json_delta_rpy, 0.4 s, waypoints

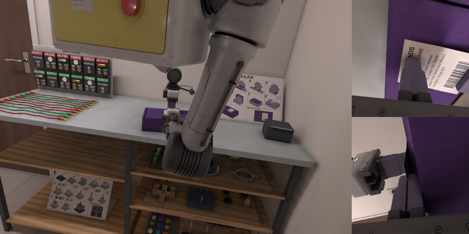R 443 92 84, 88 47 -10, -9 -5 -99, 0. L 517 133 89, 0 0 -100, -88 -48 0, 0. Base. Camera -395 -296 415, 86 38 -34, 43 -90 10

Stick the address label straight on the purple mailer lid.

{"right": {"position": {"x": -0.1, "y": 0.1, "z": 0.0}, "grip": 0.01}, "left": {"position": {"x": 0.5, "y": 0.5, "z": -7.9}, "rotation": {"roll": 0.0, "pitch": -0.2, "yaw": 0.0}}}
